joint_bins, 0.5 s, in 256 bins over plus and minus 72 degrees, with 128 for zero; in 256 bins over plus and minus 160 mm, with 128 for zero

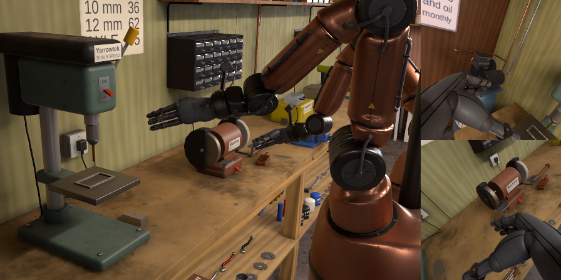R joints -13 41 -12 126 -12 -45 80, 541 -44 1157, 45 81 -38, 77 -57 -29, 81, tips 13 -10 103, 18 89 104, 3 90 105, -11 90 102. L joints 39 -20 9 147 29 -36 41, 354 436 1356, 91 10 -40, 11 -99 -1, 81, tips 13 10 103, 18 -89 104, 3 -89 105, -11 -90 102. Torso joints 309. Camera -475 983 1605, 74 -60 -30, -62 -78 3

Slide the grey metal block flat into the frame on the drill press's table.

128 128 128 128 128 128 128 255 128 128 128 128 128 128 128 128 128 128 128 128 128 128 128 128 128 128 128 255 128 128 128 128 128 128 128 128 128 128 128 128 92
